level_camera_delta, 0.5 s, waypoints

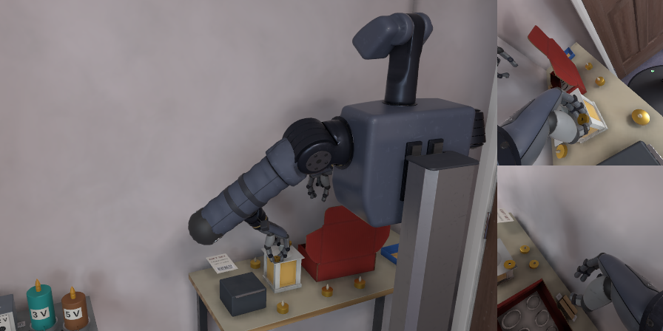R 259 681 1632, 0 100 0, -72 0 70, 29, tips 15 25 125, 24 69 126, 6 69 125, -10 40 66, -21 39 60. L 95 807 1411, -1 100 0, -92 -1 -38, 15, tips 17 -32 124, 24 -63 125, 6 -62 125, -10 -42 57, -22 -41 51. Camera 1721, 0 33 95, 100 0 0

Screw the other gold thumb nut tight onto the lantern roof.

R500500500500500500499t500500500i500500500m500500500r500500500l500500500 L501499500500550499486t497482494i498510497m500509496r500500500l500500500
